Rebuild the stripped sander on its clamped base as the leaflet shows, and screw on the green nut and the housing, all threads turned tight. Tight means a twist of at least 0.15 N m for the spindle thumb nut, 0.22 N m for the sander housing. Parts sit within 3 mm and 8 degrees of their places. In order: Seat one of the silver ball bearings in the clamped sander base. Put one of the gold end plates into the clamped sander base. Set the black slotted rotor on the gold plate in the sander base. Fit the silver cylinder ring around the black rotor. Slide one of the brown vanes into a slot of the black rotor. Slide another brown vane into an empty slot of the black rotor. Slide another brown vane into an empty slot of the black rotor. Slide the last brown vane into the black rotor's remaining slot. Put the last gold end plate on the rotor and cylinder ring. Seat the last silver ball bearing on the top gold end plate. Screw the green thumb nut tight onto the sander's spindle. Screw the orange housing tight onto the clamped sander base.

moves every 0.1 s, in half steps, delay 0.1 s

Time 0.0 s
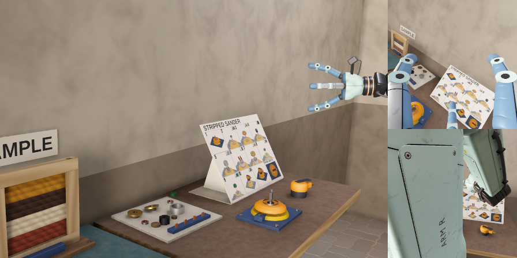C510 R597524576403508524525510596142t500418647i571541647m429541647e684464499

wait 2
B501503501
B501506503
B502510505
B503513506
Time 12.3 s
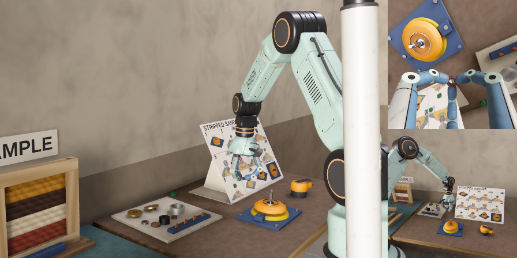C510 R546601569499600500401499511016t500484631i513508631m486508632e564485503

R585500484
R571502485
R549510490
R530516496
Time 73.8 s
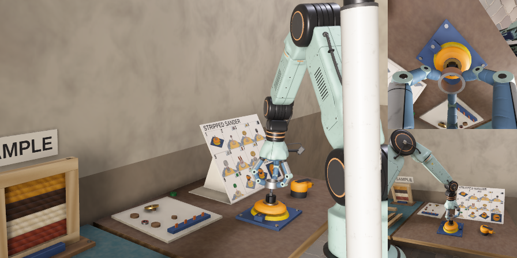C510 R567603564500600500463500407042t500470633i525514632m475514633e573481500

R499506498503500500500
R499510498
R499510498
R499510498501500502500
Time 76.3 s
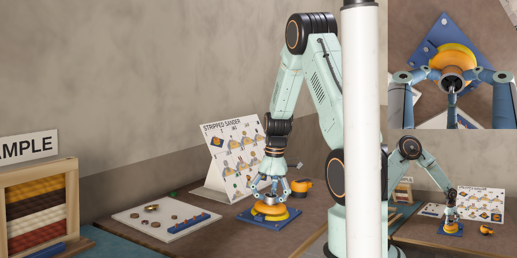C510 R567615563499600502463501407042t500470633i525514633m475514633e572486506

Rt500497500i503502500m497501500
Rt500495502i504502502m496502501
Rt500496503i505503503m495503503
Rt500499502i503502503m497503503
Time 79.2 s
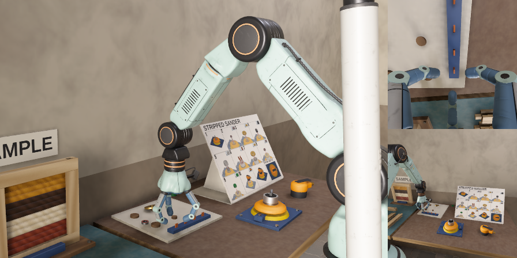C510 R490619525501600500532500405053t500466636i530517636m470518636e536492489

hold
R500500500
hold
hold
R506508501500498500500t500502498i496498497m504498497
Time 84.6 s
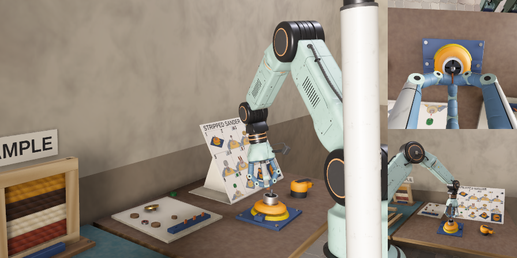C510 R563606566521597485412512455001t500491633i508505633m494504632e565491510

hold
hold
R500502500
R500506500497504500500
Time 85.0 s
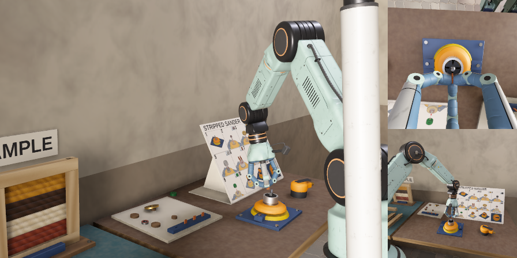C510 R563606566521597485412512455002t500490632i508505633m494504632e565490510

R498510501496506498500
R498512501
R500512500500500500500
R502512499
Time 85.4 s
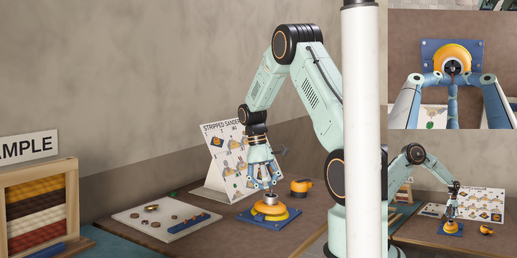C510 R563608567521596483411512457002t500490632i508505633m494504633e565492512

R502510499
R500508500
R498506501
hold
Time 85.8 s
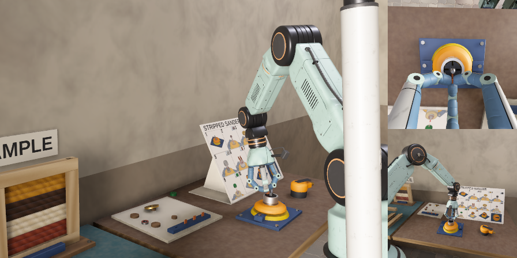C510 R563610566521596483411512456002t500490632i508505633m494504633e565493512

hold
R498500501
R500500503t500502499m502499498
hold
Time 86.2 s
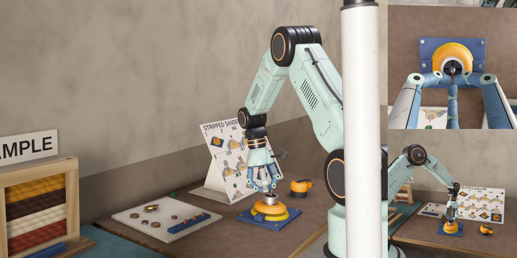C510 R563611567521596483411512456002t500490632i508505633m494504633e565493513

R500500500503500503500
R500502497508500509500i497497497m500499499
R502502496511500517500
R505502496515500521500
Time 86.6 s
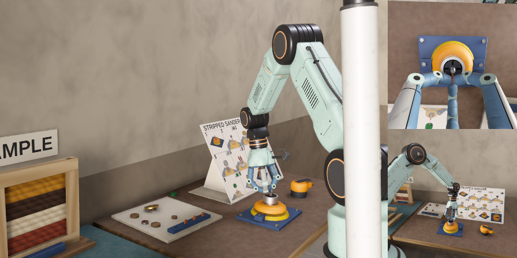C510 R563611567517598487410510457001t500490632i508505633m494504632e565492512

R506504498515500521500
R504502499513500518500
R502502499510500512500
R502500499505500506500
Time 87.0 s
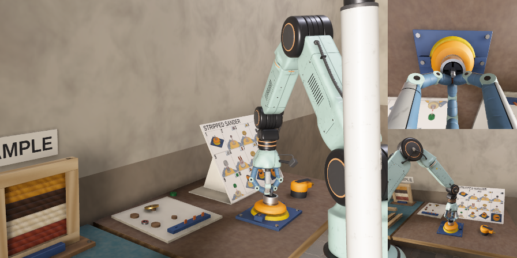C510 R563611567503600497410501457002t500490632i508505633m493503632e570487508

R500500500
hold
hold
hold
Ri498497498m501500500
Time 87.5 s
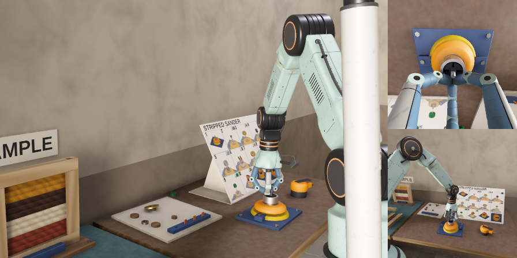C510 R563612566501600498410500457002t500490632i508505633m493503632e570487507

Rt500501499i499499499
Rt500499500i501500500m499500500
Rt500497500i503502500m497501500
Rt500495500i505503500m495503500
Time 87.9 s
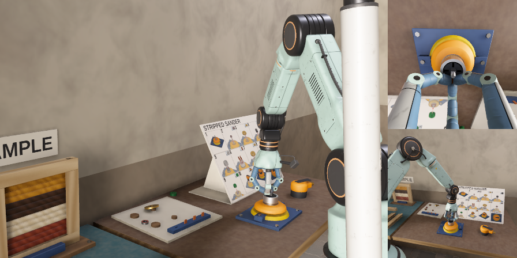C510 R563612566501600498409500457002t500490632i508505633m493504632e570487507

Rt500494500i505503500m494504500
Rt500496500
Rm497502501
Rm498501501
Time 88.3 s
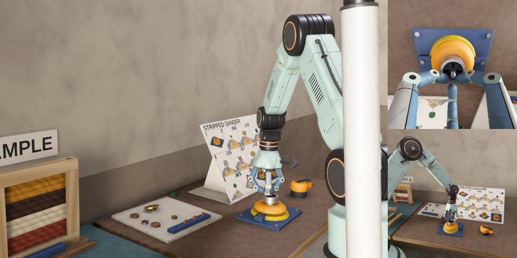C510 R563612566501600498409500457014t500484632i513508633m488507632e570487507

hold
R500498500
R500480500
R497460497
R472458485501490502500
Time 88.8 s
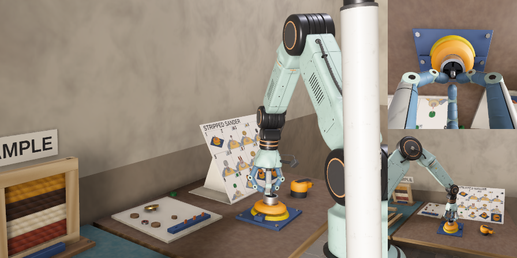C510 R563610566501600498409500457016t500484632i514508633m486508633e570486506

R442470468500476500500
R413492455500452500500
R396512446498430501500
R389522442498420501500
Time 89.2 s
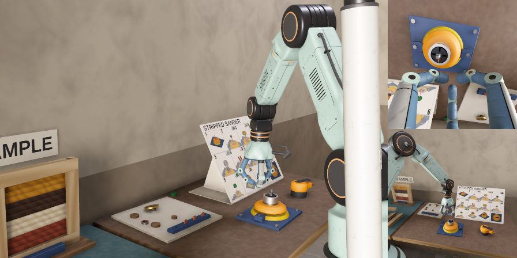C510 R552604560501600499420500441016t500484632i514508633m486508633e567482499

R388524440500414503500
R390524443500414503500
R392522442500416503500
R394524445500420503500
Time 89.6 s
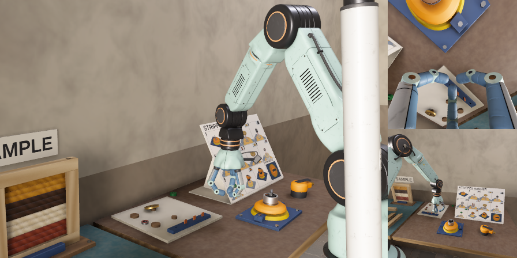C510 R528609548501600499471499404016t500484632i514508633m486508633e556483495

R401526447500424503500
R417530457501444502500
R432528465501464502500
R449526473500480503500
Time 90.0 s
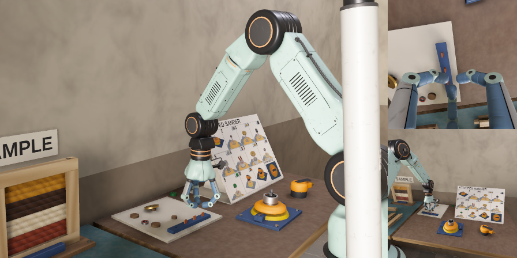C510 R506614537501600500524500403016t500484632i514508633m486508633e545487493

R463522481500490503500
R481512490
hold
R500500500
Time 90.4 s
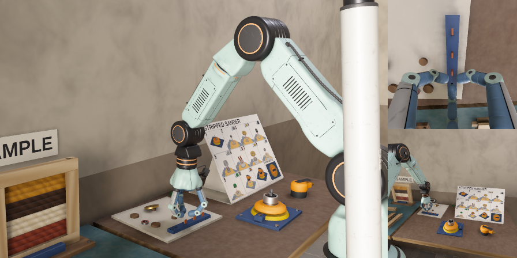C510 R498619533500600500534500406016t500484632i514508633m486508633e540491493

hold
hold
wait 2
R500510500
R501518502
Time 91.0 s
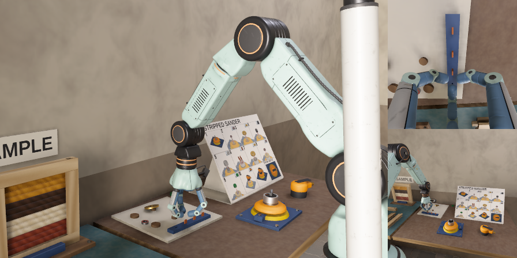C510 R498619533500600500533500406016t500484632i514508633m486508633e540491493

R501524502
R500522500
R500518500
R500512500
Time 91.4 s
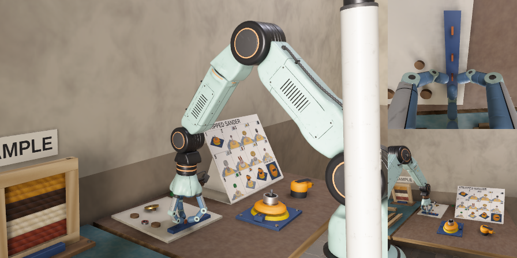C510 R498624533500600500533500406016t500484632i514508633m486508633e538493494

R500506500
hold
hold
Rt500505500i496497500m504498500
hold
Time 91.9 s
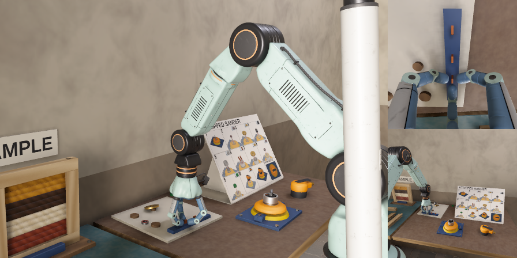C510 R498625533500600500533500406016t500484632i514508633m486508633e537494495

Rt500505500i496497500m504498500
Rt500504500i495497500m505497500
Rt500504500i495498500
Rt500504500i495498500m505497500
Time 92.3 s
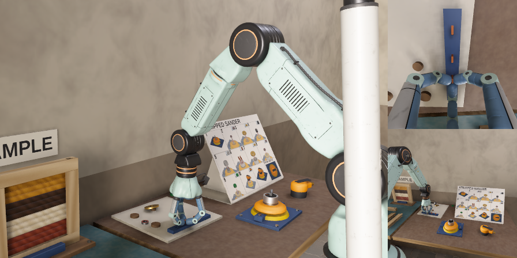C510 R498625533500600500533500406004t500490632i509505633m491505633e537494495

Rt500500499i499499499m503499500
Rt500502498i496497496m502499497
R500490500m502499497
R500468500i497498497
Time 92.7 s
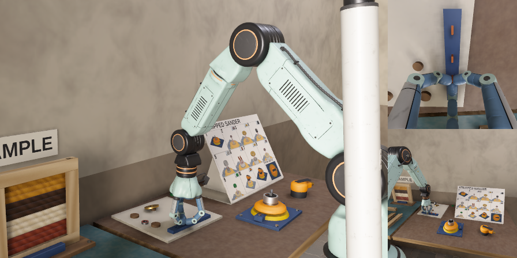C510 R498625533500600500533500406001t500490633i508505633m494504633e537494495

R507440502500508500500t500502499i497497497
R515418506497520500500
R531418516496542501500
R553440526494570502500
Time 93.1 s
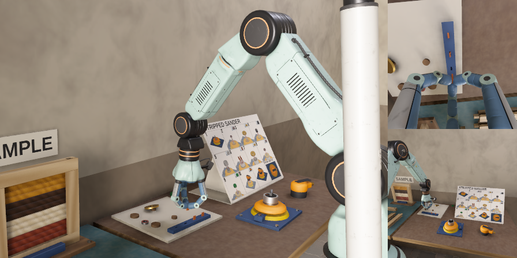C510 R500610534499600499522499403001t500490633i508505633m494504632e543488491

R567466533491586502500
R568484535490590501500m501500500
R567496533490592501500
R567500533490592498500
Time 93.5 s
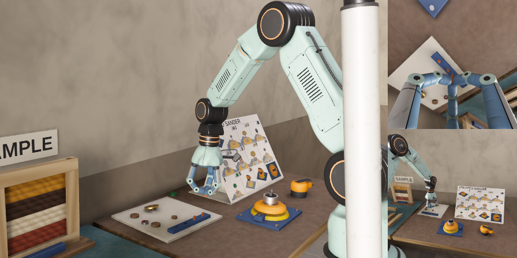C510 R514604540496600495459493409001t500490633i508505633m494504632e553482491

R567500533489590496500
R567500533487590497500
R568500535486590496500
R568502535486590493500
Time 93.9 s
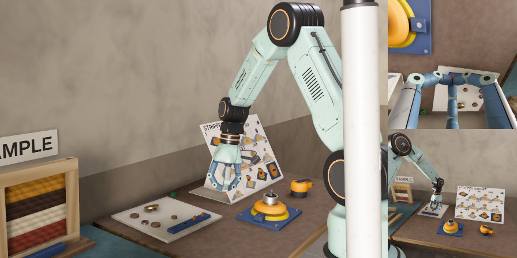C510 R529604547492599490411488457001t500490633i508505633m494504632e559482495

R567502533485590492500
R567500533485588492500
R567500533485588492500
R567500533484588490500
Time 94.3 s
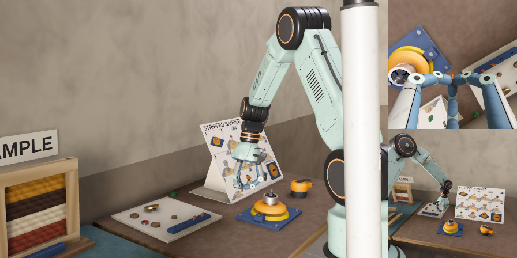C510 R544604554489598485403493524001t500490633i508505633m494504632e565483501

R567500533483588488500
R568500535483584488500
R568502535485572489500
R569502533490554491500
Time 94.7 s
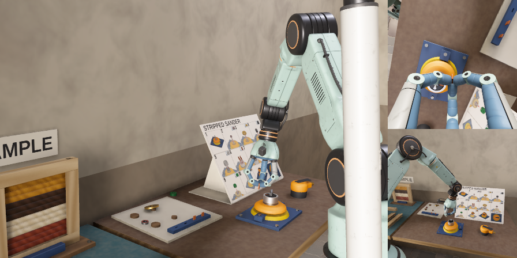C510 R558604562485597481437506578001t500490633i508505633m494504632e572486507

R560504528492534494500t500503498i498496498m500499500
R541512521497514497500
R523516512499504498500
hold
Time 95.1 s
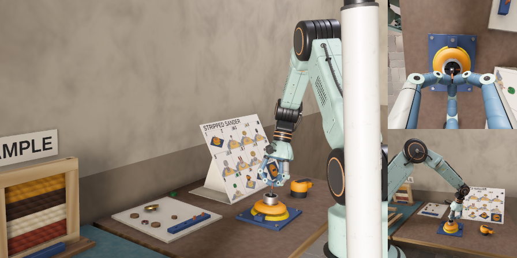C510 R570606567485597479456512589001t500490633i508505633m493503632e578489512

hold
hold
hold
hold
hold
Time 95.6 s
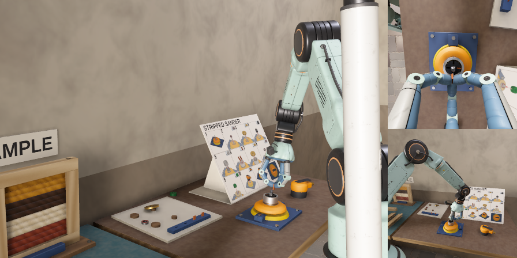C510 R570606567485597479456512589002t500490633i508505633m493503632e578490513

hold
R498502501498500501500
R498506501494500505500
R498510501490500506500
R500512503
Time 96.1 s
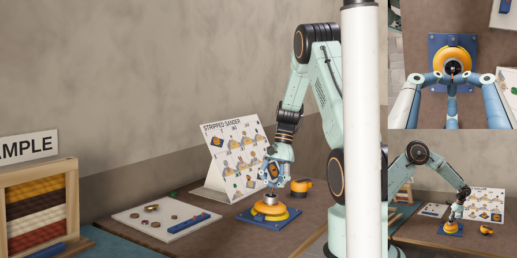C510 R570607567483596476456514588002t500490633i508505633m493503632e579491514

R500512503
R500512500
R500510500
R500508500
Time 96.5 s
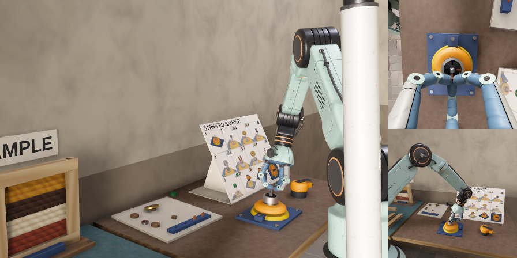C510 R570610567482595474455515588002t500490633i508505633m493503632e579494517

hold
R500502500
hold
R501502502
R503500500
R501500502m501501500
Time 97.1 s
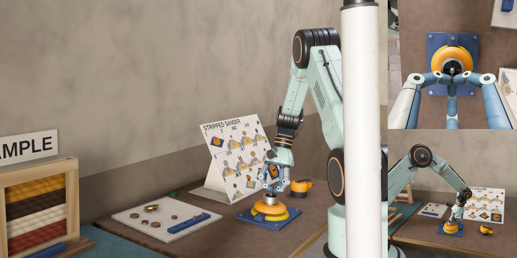C510 R570610568482595474455515588002t500490633i508505633m493503632e579494517

R500500500502500499500
R499502498508500494500
R497502497515500490500i498497498m502499498
R495502497521500485500
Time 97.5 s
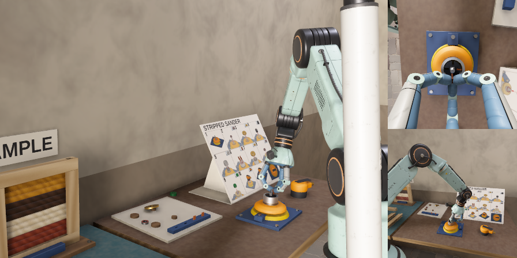C510 R570611568484596476456514589002t500490633i508505633m493504633e578493516

R496502495521500485500
R497502497518500487500
R499504498514500488500
R500502500508500494500
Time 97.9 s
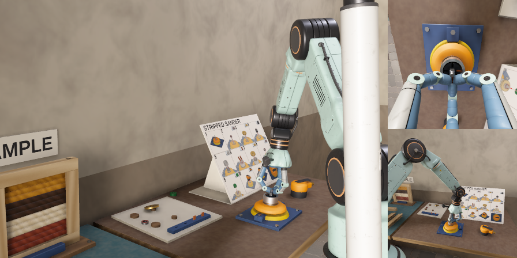C510 R569611567494599491457506590001t500490633i508505633m494504632e575488510

hold
R500500500m501500500
hold
hold
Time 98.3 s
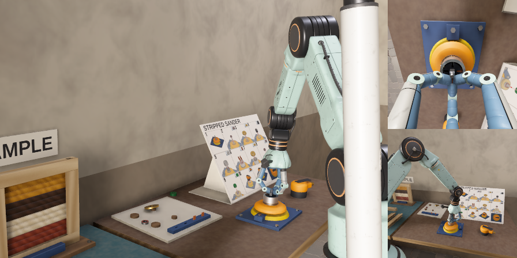C510 R570612567497600494457504590001t500490633i508505633m494504632e574487509

hold
Rt500501499i499499499m500500499
Rt500499500i501500500m499500500
Rt500497500i502501500m498501500
Rt500495500i504502500m496502500
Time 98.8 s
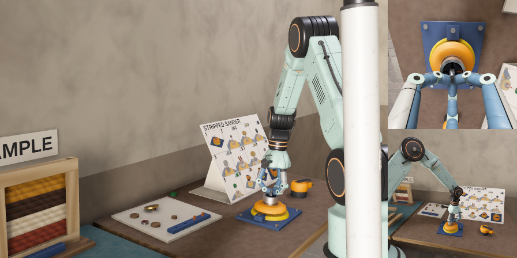C510 R569612567497600494457504590002t500490633i508505633m493504632e574487509

Rt500494500i506503500m494504500
Rt500496500
Ri503502500m496502501
hold
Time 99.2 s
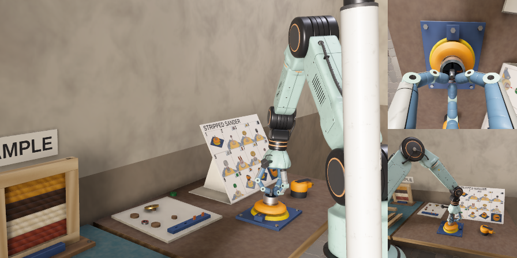C510 R569612567497600494457504590014t500484633i513508633m488507632e574487509

hold
hold
R500484500
R500462500
R477458491
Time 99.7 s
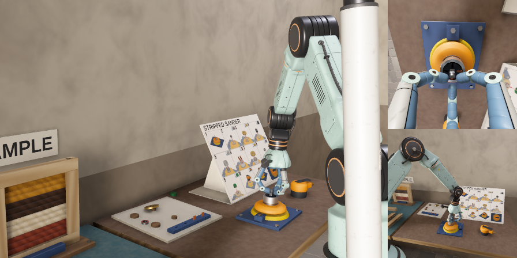C510 R569610567497600494457504590016t500484633i514509633m487508633e574487509

R443470482502502499500
R412492472503504497500
R391512466503506497500
R381526464503508497500
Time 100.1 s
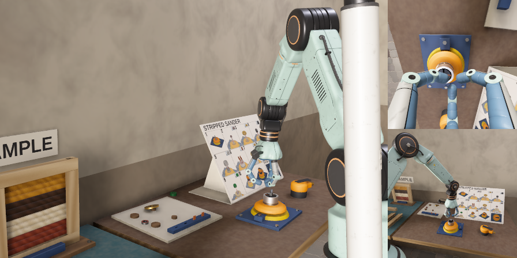C510 R559604564498600496458503591016t500484633i514509633m486508633e570483503

R384528464503508500500
R387528464503506500500
R394528466504506499500
R408530470503506500500
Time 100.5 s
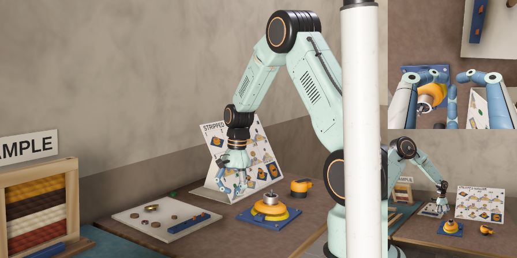C510 R533610556500600498463502593016t500484633i514509633m486508633e558486501

R424532475501504502500
R442530483501502502500
R459526488
R478518492
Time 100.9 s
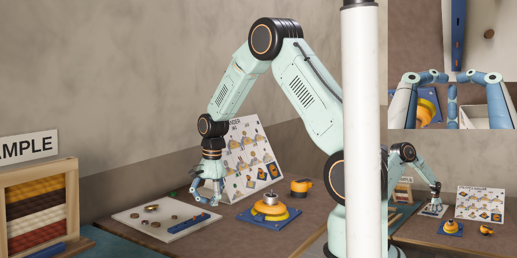C510 R516617551500600500466500594016t500484633i514509633m486508633e548491501

R493506498
hold
R500500500
hold
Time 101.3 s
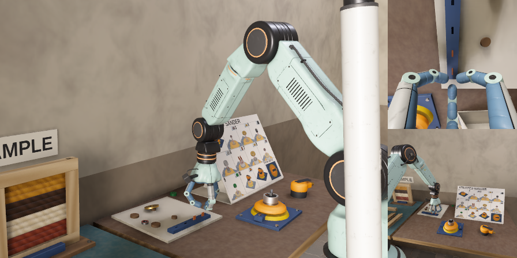C510 R513619550500600500466500594016t500484633i514509633m486508633e547492501

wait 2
R499508498
R497518497
R499522498
R498522501
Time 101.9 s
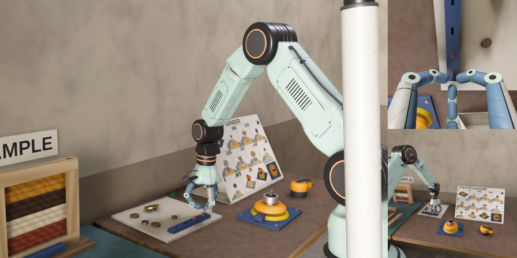C510 R513621550500600500466500594016t500484633i514509633m486508633e546493502

R498518501
R500512500
R502506499
hold
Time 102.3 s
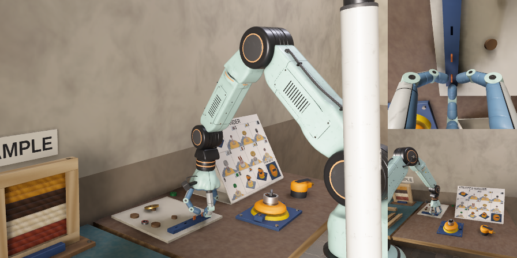C510 R512625550500600500466500594016t500484633i514509633m486508633e545495503

R500500500
hold
Rt500505500i495497500m505497500
hold
Rt500505500
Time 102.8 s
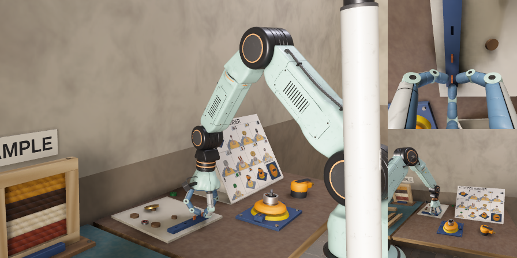C510 R513625550500600500466500594012t500486633i512507633m488507633e545496503

Rt500505500i495497499m505497499
Rt500504500i495497499m505497500
Rt500505500i495497500
Rt500501499i498499498m501500499
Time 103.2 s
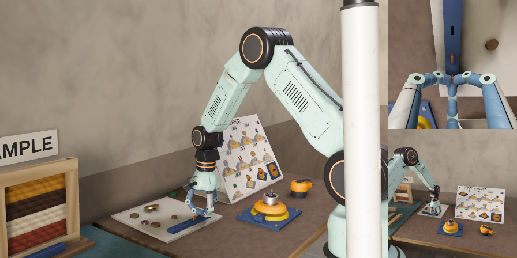C510 R513625550500600500466500594001t500491633i508505633m493504633e545496503

Rt500502498i497498497m502499497
R500498500i497497496
R500480500
R500456500500502500500i498497497
